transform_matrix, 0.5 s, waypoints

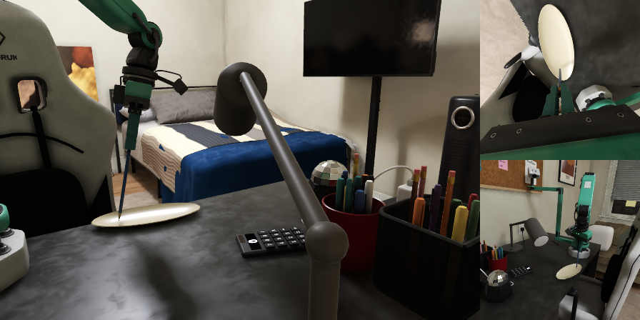R 286 87 163, -25 -8 -97, -21 -97 13, 6. Camera 133 -602 300, 50 83 -25, 85 -52 -2
matrix: 0.947 -0.206 -0.247 0.286 -0.230 -0.970 -0.075 0.087 -0.224 0.128 -0.966 0.163; gripper: 0.006

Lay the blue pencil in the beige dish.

matrix: 0.969 -0.209 -0.130 0.359 -0.214 -0.977 -0.026 0.057 -0.121 0.053 -0.991 0.124; gripper: 0.007
